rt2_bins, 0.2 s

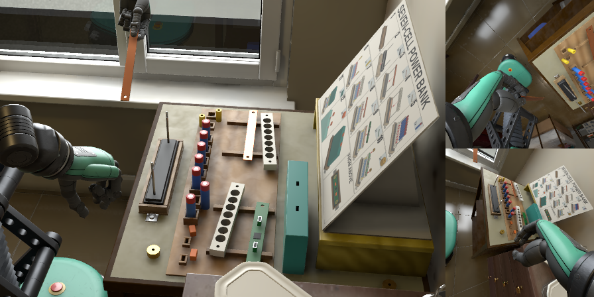R 393 -300 1021, 1 -1 -100, 60 80 -1, 18, tips 15 30 124, 24 63 125, 7 63 125, -10 40 66, -22 39 60. L 316 343 975, -3 -95 -31, -1 -31 95, 0, tips 15 -41 124, 24 -54 125, 7 -53 125, -10 -43 55, -22 -42 51. Base. Camera 674 -1023 1714, -8 79 -61, 99 11 0

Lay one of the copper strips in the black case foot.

0 128 128 128 128 128 128 208 128 128 128 128 128 128 128 128 128 128 128 128 128 128 128 128 128 128 128 128 128 255 128 128 128 128 128 128 128 128 128 128 128 128 128 128 128 151 128 128
